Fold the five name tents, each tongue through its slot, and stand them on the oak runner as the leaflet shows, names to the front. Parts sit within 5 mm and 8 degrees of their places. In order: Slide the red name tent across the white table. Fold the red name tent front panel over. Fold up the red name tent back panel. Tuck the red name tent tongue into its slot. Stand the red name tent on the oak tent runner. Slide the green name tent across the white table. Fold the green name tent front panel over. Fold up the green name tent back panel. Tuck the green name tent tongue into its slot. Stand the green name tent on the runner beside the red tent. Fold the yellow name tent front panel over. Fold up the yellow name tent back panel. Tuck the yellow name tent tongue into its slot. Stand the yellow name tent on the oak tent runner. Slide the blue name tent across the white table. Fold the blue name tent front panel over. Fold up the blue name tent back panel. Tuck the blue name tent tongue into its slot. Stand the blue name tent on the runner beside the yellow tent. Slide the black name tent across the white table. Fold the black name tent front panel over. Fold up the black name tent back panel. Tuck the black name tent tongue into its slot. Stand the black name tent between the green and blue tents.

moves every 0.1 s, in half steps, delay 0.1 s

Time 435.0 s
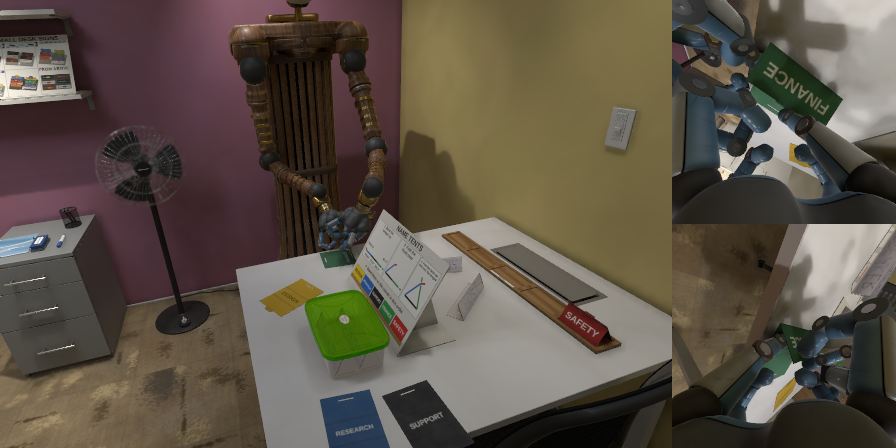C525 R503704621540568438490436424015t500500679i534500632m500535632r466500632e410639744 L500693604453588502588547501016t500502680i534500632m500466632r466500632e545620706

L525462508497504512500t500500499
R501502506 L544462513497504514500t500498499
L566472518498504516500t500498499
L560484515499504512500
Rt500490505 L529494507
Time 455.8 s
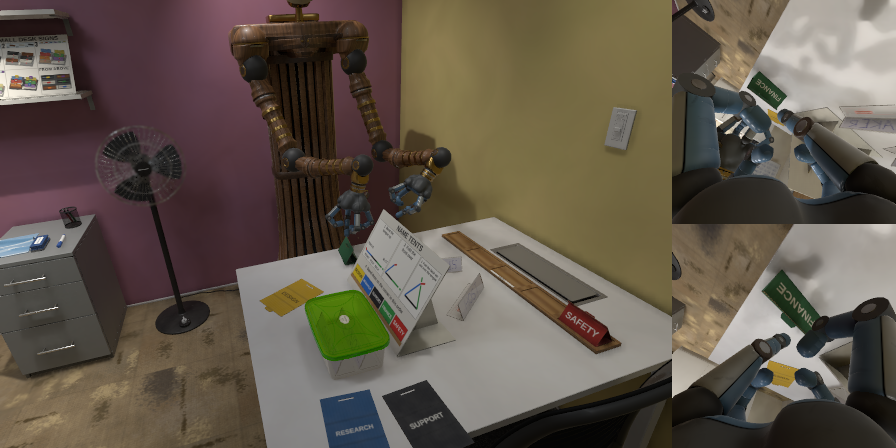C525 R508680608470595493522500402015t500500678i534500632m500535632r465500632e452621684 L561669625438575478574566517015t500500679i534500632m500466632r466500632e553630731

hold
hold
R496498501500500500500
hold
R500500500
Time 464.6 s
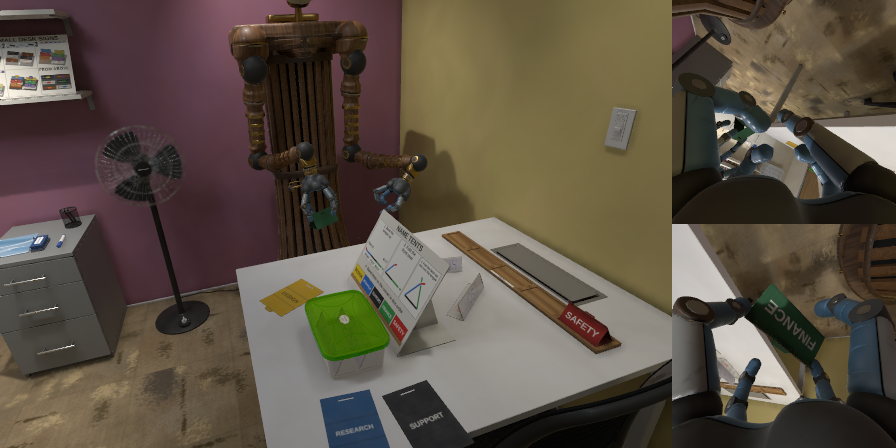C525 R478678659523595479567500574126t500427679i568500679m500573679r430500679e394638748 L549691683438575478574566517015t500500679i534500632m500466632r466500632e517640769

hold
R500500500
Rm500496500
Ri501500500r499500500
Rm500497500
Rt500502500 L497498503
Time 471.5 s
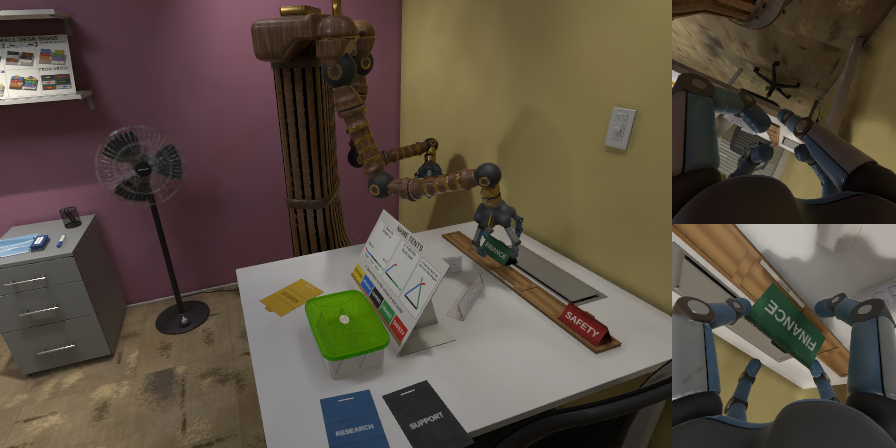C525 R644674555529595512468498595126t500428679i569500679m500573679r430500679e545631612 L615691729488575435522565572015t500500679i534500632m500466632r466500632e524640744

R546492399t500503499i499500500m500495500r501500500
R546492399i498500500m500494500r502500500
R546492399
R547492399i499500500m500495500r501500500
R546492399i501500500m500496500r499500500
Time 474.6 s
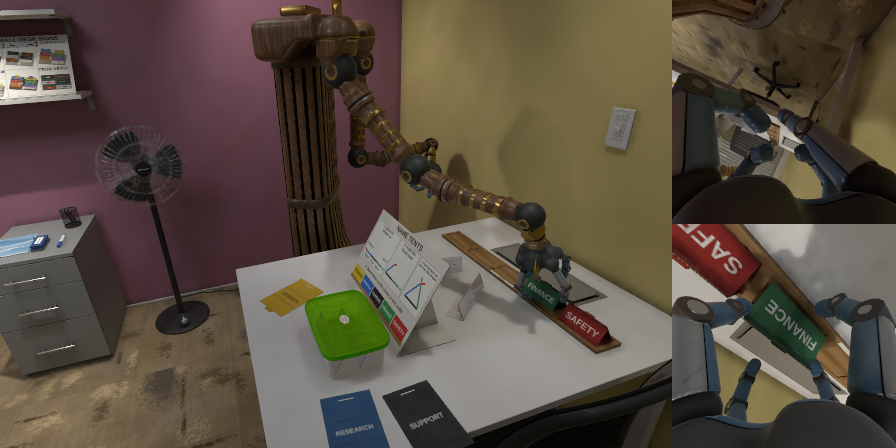C525 R664692518536593511469501595125t500428679i569500679m500573679r429500679e568610586 L615691729488575435522565572015t500500679i534500632m500466632r466500632e523640744

R499504502t500503500i499500500m500495499
R499500502t500504500i498500500r502500500
hold
Ri499500500m500496500
Rt500503500i501500500m500497500r499500500
Rt500502500
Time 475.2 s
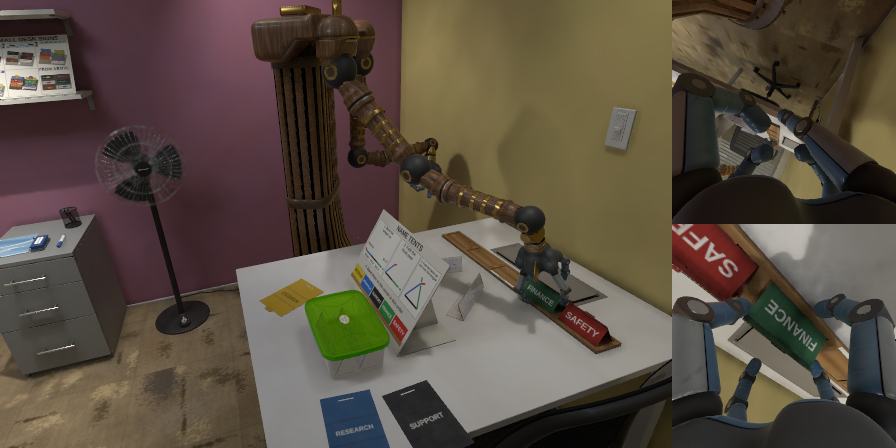C525 R664693518536593511469501595125t500428679i568500679m500572679r430500679e568610586 L615691729488575435522565572015t500500679i534500632m500466632r466500632e523640744

R497496503i502500500r498500500
Rm500498500
hold
Ri499500500m500496500r501500500
Rt500504499i498500500m500495500r502500500
Ri497500500m500494500
Rt500502500i499500500m500497500r501500500
Rt500499501i502500500m500501500r499500500
Rt500498501i503500500r497500500
Rt500498500i504500500m500502500r496500500
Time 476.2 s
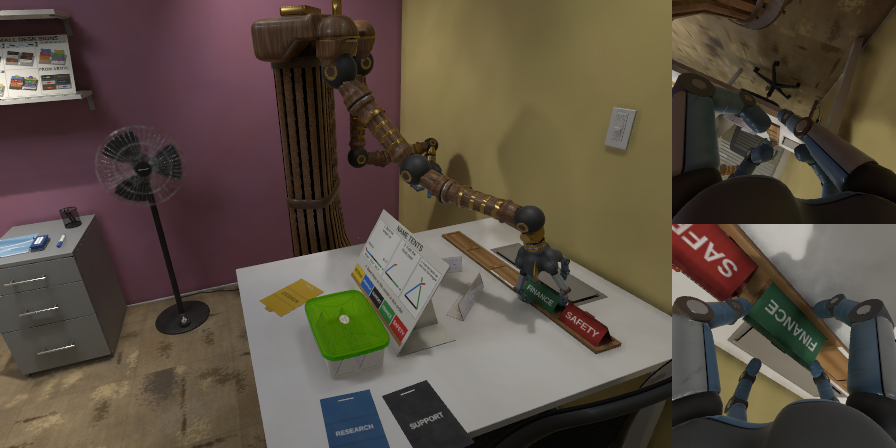C525 R664693518536593511469501595127t500427679i568500679m500573679r430500679e568610586 L615691729488575435522565572015t500500679i534500632m500466632r466500632e523640744

Rt500498500i504500500m500503500r496500500
Ri504500500r496500500
Ri505500500m500501500
hold
Rt500500499i502500500
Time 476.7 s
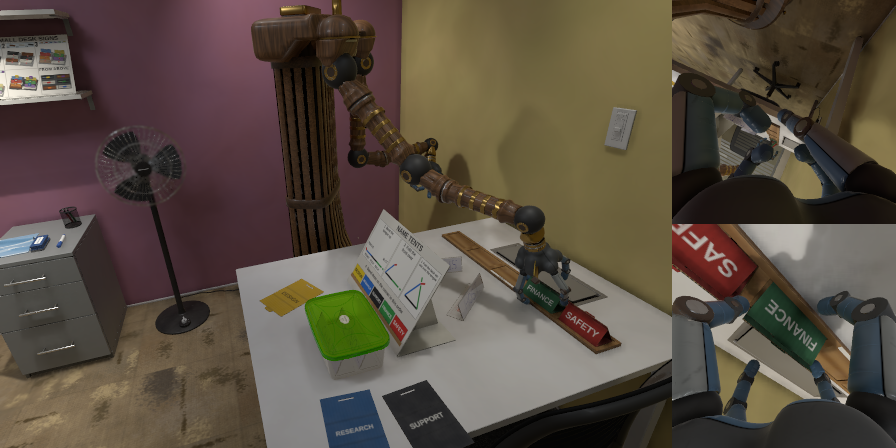C525 R664693518536593511469501595131t500425679i574500679m500576679r425500679e568610586 L615691729488575435522565572015t500500679i534500632m500466632r466500632e523640744

hold
R499488502
R499476502
R499460502
R499446502
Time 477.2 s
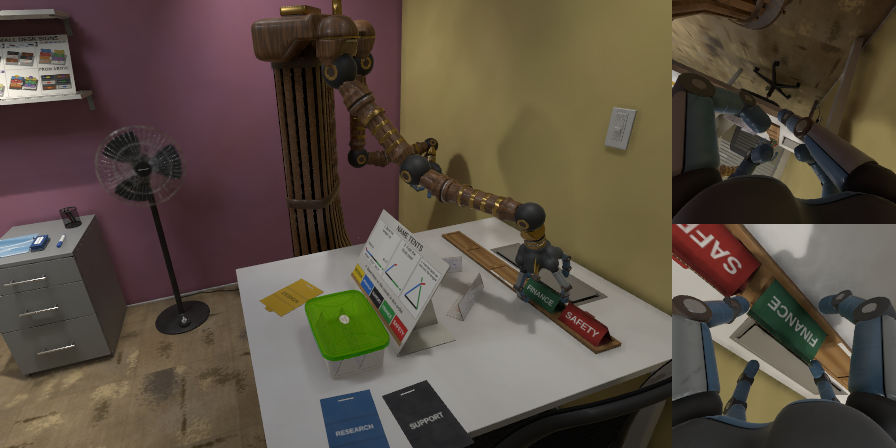C525 R664688518536593511469501595131t500425679i575500679m500576679r425500679e568611587 L615691729488575435522565572015t500500679i534500632m500466632r466500632e523640744

R498430501
R498418501
R499436502
R499470502
hold
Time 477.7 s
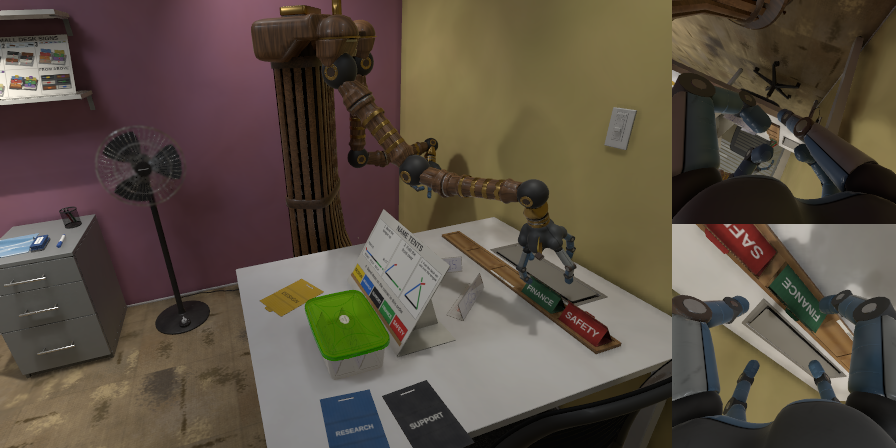C525 R663673518536593510469501595131t500425679i575500679m500576679r425500679e568611589 L615691729488575435522565572015t500500679i534500632m500466632r466500632e524640744

hold
hold
R499498502t500507503i498500502m500497502r502500502
Rt500532507i487502507m500487507r513501507
Rt500559503i472503510m500475510r529502510
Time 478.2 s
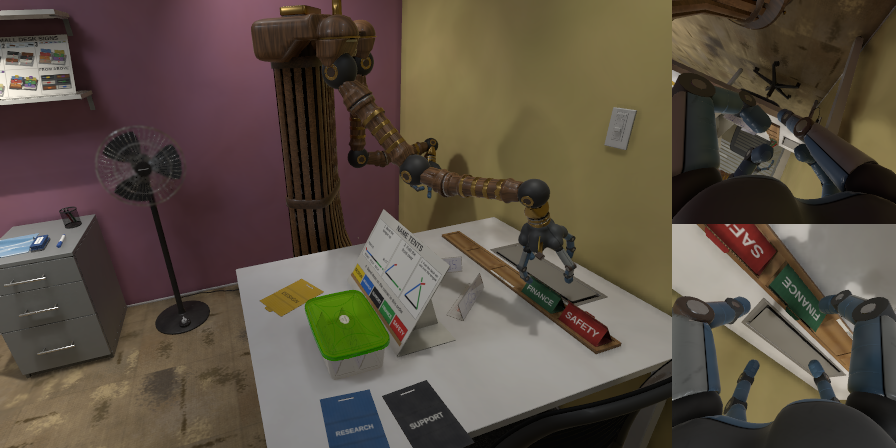C525 R664673518536593511469501595116t500436683i573501682m500572682r428500682e568611588 L615691729488575435522565572015t500500679i534500632m500466632r466500632e523640744

Rt500577488i464504508m499462508r537503508
Rt500570474i469503503m499470504r528503504
Ri483502501m499482500
Rm500493500r508501499
Rt500506495i494500498m500493498r508500498
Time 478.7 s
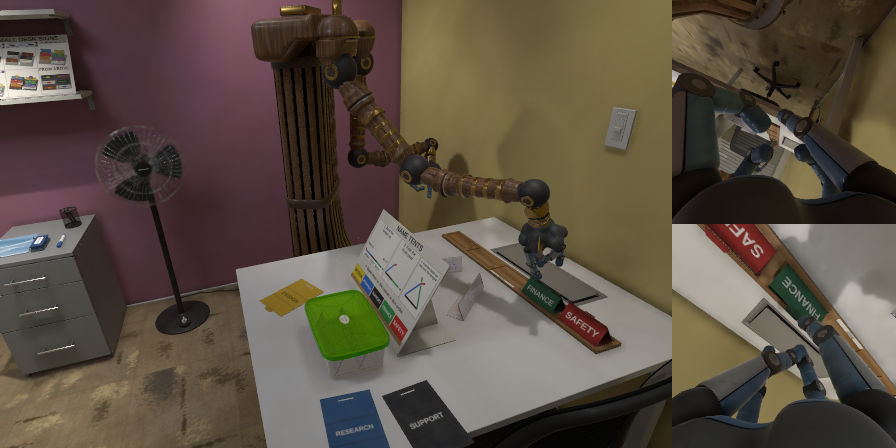C525 R664673518536593511469501595000t500527661i537505690m499537690r463504690e568611588 L615691729488575435522565572015t500500679i534500632m500466632r466500632e523640744

Rt500496503i486498488m501484488r514498488
Rt500486511i493496468m501491468r507497468
Rt500479515i500496451m501502450r499497451
Ri512497458m501504455r487498458
Rt500481513i512499477m501497469
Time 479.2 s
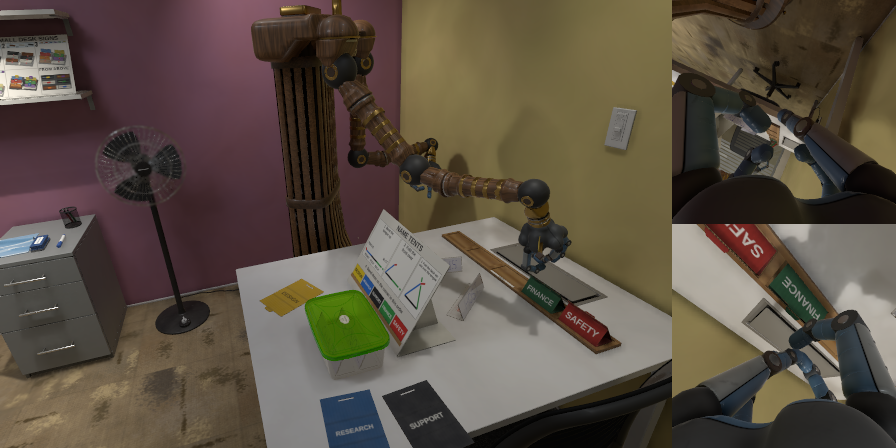C525 R664673518536593511469501595001t500510673i526500640m500531644r474500641e568611588 L615691729488575435522565572015t500500679i534500632m500466632r466500632e523640744

Rt500492504m500503489
Rt500493503i504500497r497500497
Rm500501496
R486498529503502503500i501500499
R465498573508506506500e481536547
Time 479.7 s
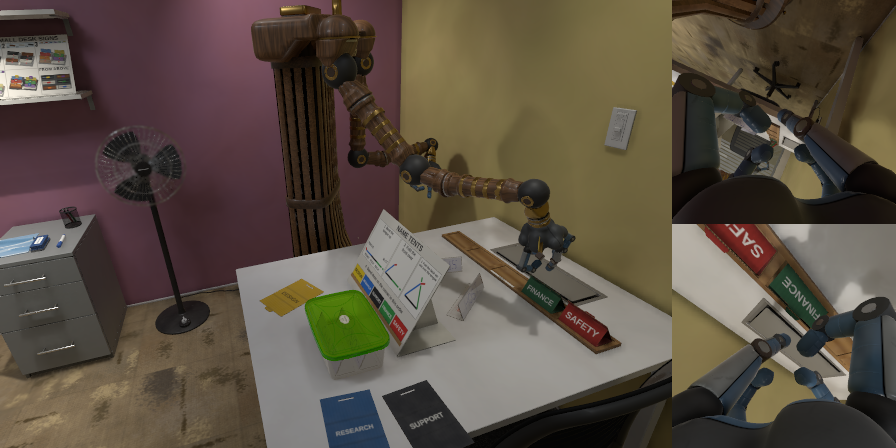C525 R662673521535593512470500595014t500500678i534500632m500534632r466500632e567612590 L615691729488575435522565572015t500500679i534500632m500466632r466500632e523640744

R452498599513508509500e469546563
R450500606513508509500
R449502604515508510500
R449502604515506510500
R451502602515506510500
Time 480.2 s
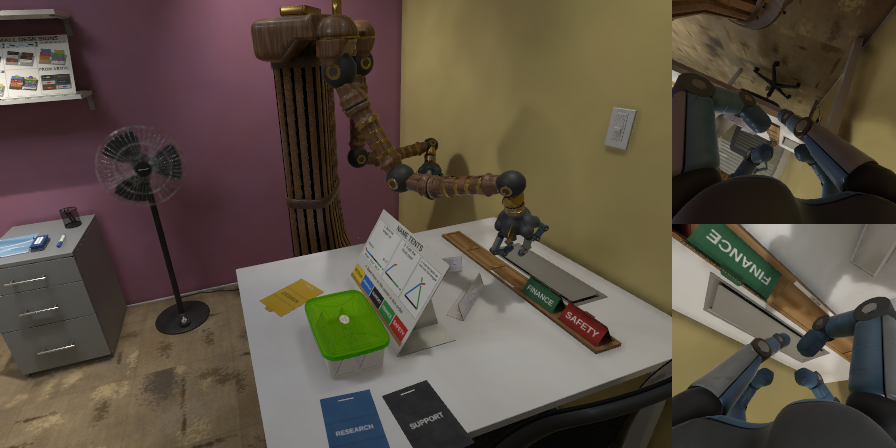C525 R650673549530593520478487597015t500500678i534500632m500534632r466500632e555626607 L615691729488575435522565572015t500500679i534500632m500466632r466500632e524640744

R449504604515506510500
R449502604515506510500
R449502604515508510500
R449502604516508512500
R449502604518506511500
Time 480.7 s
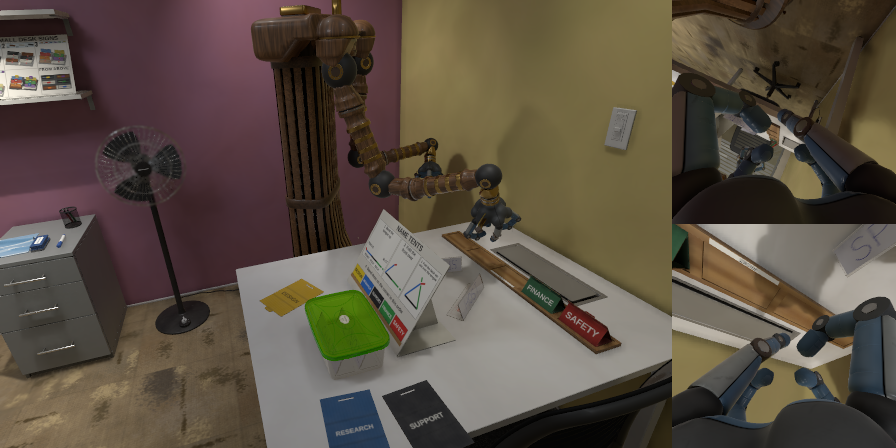C525 R636674578524593529488473596015t500500678i534500632m500534632r466500632e539634618 L615691729488575435522566572015t500500679i534500632m500466632r466500632e524640744

R449502603517506510500
R449502603515506510500
R447502605515506510500
R447502605515508510500
R449502603515508510500
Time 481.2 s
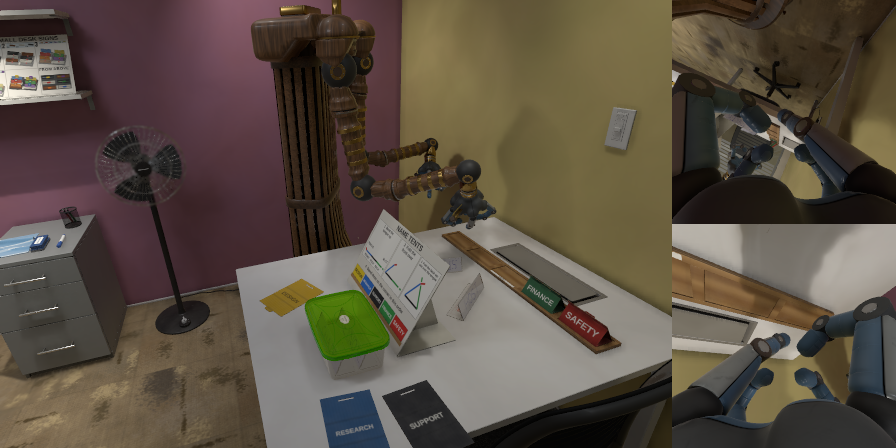C525 R623675607518590539498461592015t500500678i534500632m500534632r466500632e520639624 L615691729488575435522566572015t500500679i534500632m500466632r466500632e524640744

R449502603517506510500
R449504603517506510500
R449504603515508510500
R449502603515508508500
R447502603515506508500
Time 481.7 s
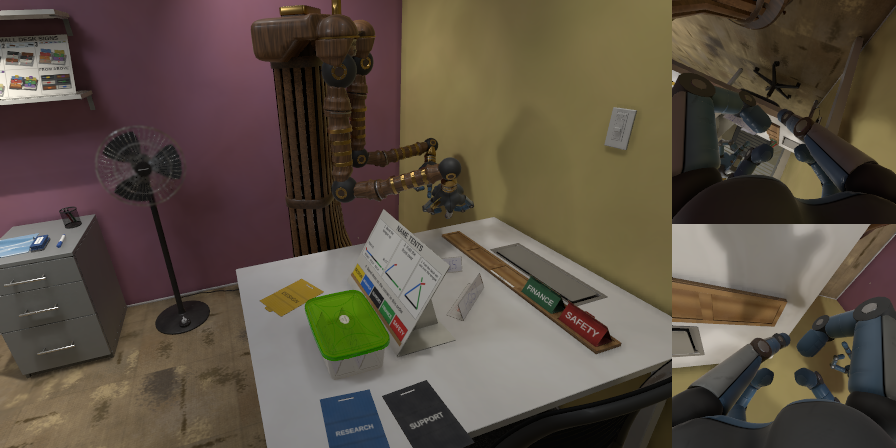C525 R610676636514586549508449586015t500500678i534500632m500534632r466500632e502640626 L615691729488575435522566572015t500500679i534500632m500466632r466500632e524640744

R447502605517506510500
R449502603517508510500e445496491
R462500576512506507500
R482498532
R495500506
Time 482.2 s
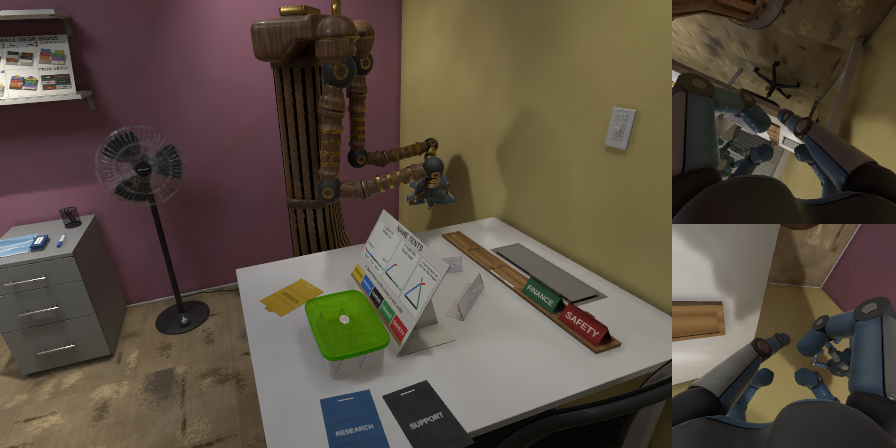C525 R600676658512581557516442580015t500500678i534500632m500534632r466500632e489639625 L615691729488575435522566572015t500500679i534500632m500466632r466500632e524640744

hold
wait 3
R498500499
hold
hold
hold
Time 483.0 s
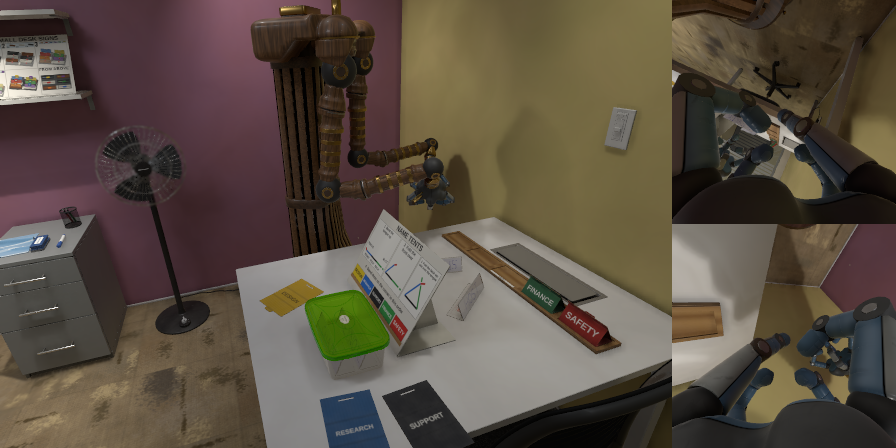C525 R600676657512581558516441579015t500500678i534500632m500534632r466500632e489639626 L615691729488575435522566572015t500500679i534500632m500466632r466500632e524640744

B498499499
B493496496
B485492491
B478488487
B471485483
